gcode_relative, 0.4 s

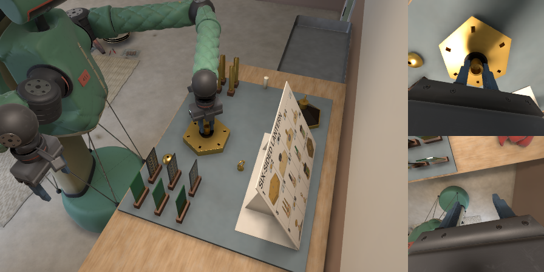R 272 -608 273, 0 0 -100, -28 -96 0, 72. L 638 -241 73, 0 0 -100, 92 38 0, 28. Base. Camera 673 -1023 918, -4 66 -75, 100 2 -3

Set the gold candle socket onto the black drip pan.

T2 G91 G1 X0.0 Y0.0 Z0.0 A0.0 B0.0 C0.0 S40.0
